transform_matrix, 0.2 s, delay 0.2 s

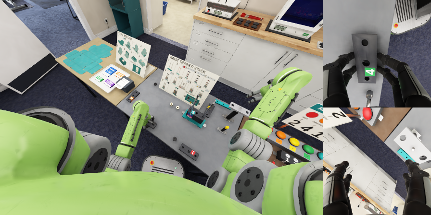R 584 -508 281, 39 -37 -84, -16 88 -45, 126, tips 18 -74 147, 18 74 147, -18 74 147, -18 -74 147. L 373 186 15, 1 0 -100, -93 38 -1, 48, tips 19 6 147, 18 -58 146, -18 -58 146, -18 6 147. Base. Camera 98 12 796, 49 10 -86, 19 -98 0
right matrix: -0.907 -0.156 0.391 0.584 -0.308 0.878 -0.367 -0.508 -0.286 -0.453 -0.844 0.281; gripper: 0.126; thumb: 0.018 -0.074 0.147; index: 0.018 0.074 0.147; middle: -0.018 0.074 0.147; ring: -0.018 -0.074 0.147
left matrix: -0.377 -0.926 0.007 0.373 -0.926 0.377 0.000 0.186 -0.003 -0.006 -1.000 0.015; gripper: 0.048; thumb: 0.019 0.006 0.147; index: 0.018 -0.058 0.146; middle: -0.018 -0.058 0.146; ring: -0.018 0.006 0.147
base: 0.000 0.000 0.000

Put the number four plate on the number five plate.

right matrix: -0.907 -0.156 0.390 0.585 -0.308 0.878 -0.367 -0.508 -0.286 -0.453 -0.844 0.281
left matrix: -0.377 -0.926 0.008 0.373 -0.926 0.377 -0.001 0.186 -0.002 -0.008 -1.000 0.013; gripper: 0.028; thumb: 0.019 -0.022 0.128; index: 0.018 -0.005 0.139; middle: -0.018 -0.005 0.137; ring: -0.018 -0.033 0.117
